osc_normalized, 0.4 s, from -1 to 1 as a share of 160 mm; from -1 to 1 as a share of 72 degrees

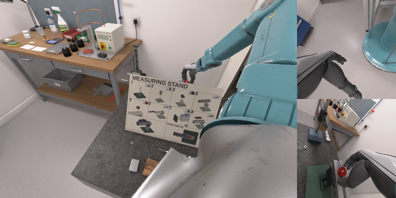R 335 -673 1007, 0 -2 -100, 90 -44 1, 39, tips 15 20 124, 21 74 125, 4 74 125. L 9 325 582, -47 0 -88, -88 0 47, 96, tips 15 12 123, 21 -106 124, 4 -106 125. Base. Head -48 45. Camera 89 -61 1477, 47 -53 -71, -74 -67 0

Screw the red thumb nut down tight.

[0.006, 0.004, -0.002, 0.001, 0.007, 0.452, 0.29, 0.001, 0.024, 0.000, 0.000, -0.025, 0.000, 0.000, -0.032, 0.000, 0.000, 0.000, 0.000, 0.000, 0.000, 0.000, -1.00, 0.000, 0.000, 0.000, 0.000, 0.000, 0.000, 0.000, 0.000, 0.000, 0.000, 0.000, 0.000, 0.000, 0.000]
